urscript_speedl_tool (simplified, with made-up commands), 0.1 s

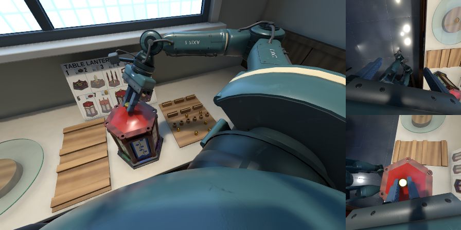R -149 323 336, -44 82 -36, -64 0 77, 21. L -421 173 -153, 1 100 0, -6 0 100, 110. Base. Head -49 48. Camera 1373, 0 74 67, 100 0 0

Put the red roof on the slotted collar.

right: speedl(in_tool([-0.012, 0.000, 0.018, 0.00, 0.00, 0.00]), a=5)
right: rq_move(255)
left: speedl(in_tool([0.000, 0.000, 0.000, 0.00, 0.00, 0.00]), a=5)
left: rq_move(0)
set_base([0.000, 0.000, 0.00])
set_head([0.00, 0.00])
